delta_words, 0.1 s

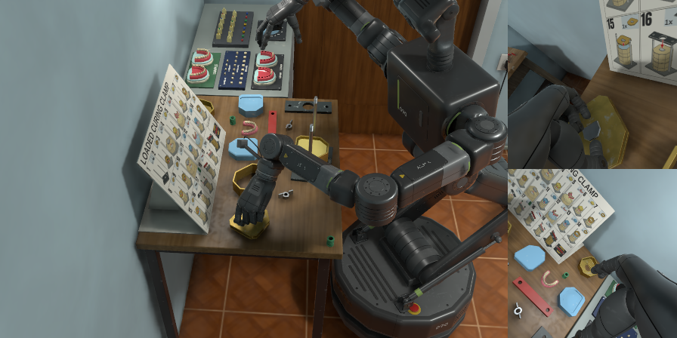R 55 937 1492, 0 100 -1, -98 0 -20, 96, tips 15 -10 124, 23 103 125, 6 104 126, -10 41 66, -21 39 60. L -42 1198 1026, -1 100 1, 59 0 81, 20, tips 16 -22 106, 17 -71 107, 6 -43 74, -10 -40 66, -22 -39 60. Base. Camera 1219, -2 70 71, 100 3 0

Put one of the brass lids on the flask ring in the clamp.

R right 0t500501500i500501500m500500500r500500500l500500500 L right 0 tipaway 0 close 1t500500500i500500500m500500500r499500500l500500500 B500500500
